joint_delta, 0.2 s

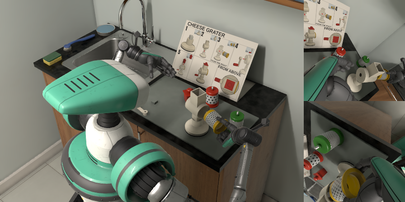R joints 43 41 -34 104 -88 72 -56, 490 -39 139, 1 100 -3, 17 -3 -98, 56, tips 15 11 124, 24 84 125, 6 81 125, -10 43 56, -22 42 51. L joints 21 35 27 111 93 -97 48, 425 276 244, -14 -92 -37, -97 6 22, 96, tips 15 12 123, 21 -106 124, 4 -106 126, -13 -106 122, -28 -105 102. Torso joints 298. Base. Camera -317 -853 1201, 40 66 -63, 84 -54 -4

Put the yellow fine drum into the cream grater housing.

R512482481500477497516485t501520498i499490499m500489498r500499500l501500501 L441550517501532488352500t500500500i500500500m500500500r500500500l500500500 B500500500
